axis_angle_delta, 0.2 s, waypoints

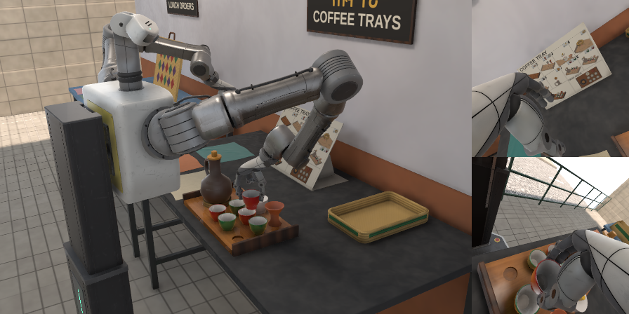R 396 -50 160, 1 0 -100, -46 89 0, 50, tips 13 14 134, 26 80 136, 7 80 135, -11 47 60. L 587 369 321, 0 0 -100, -100 -1 0, 74, tips 11 -6 134, 26 -96 136, 7 -95 136, -11 -43 71. Base. Camera -377 -1197 828, 50 79 -36, 84 -55 -4

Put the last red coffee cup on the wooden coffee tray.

right position: -3.6 0.0 0.0; rotation: -0.02 0.03 1.00 7.9; gripper: 3.6; thumb: -0.3 1.0 -0.1; index: -0.1 -0.5 0.0; middle: 0.0 -0.5 -0.1; ring: 0.0 0.0 0.0
left position: 0.0 0.1 0.0; rotation: -0.36 0.30 0.88 0.1; gripper: 7.4; thumb: 0.0 0.0 0.0; index: 0.0 0.0 0.0; middle: 0.0 0.0 0.0; ring: 0.0 0.0 0.0
base: 0.0 0.0 0.0
